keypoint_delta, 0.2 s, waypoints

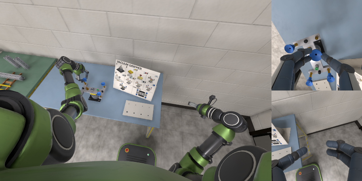R 397 637 276, 23 80 56, 93 -1 -37, 44, tips 0 -31 129, 12 30 131, -12 30 131. L -447 759 582, -2 100 -5, 58 5 81, 23, tips 0 19 144, 12 -20 146, -12 -20 146. Base. Camera 969, 0 85 52, 100 0 0

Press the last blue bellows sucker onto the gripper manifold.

R502501499501498499493499504t500500500i500500500m500500500 L467521515489499492509501512t500475489i500524490m500523491 B500500500
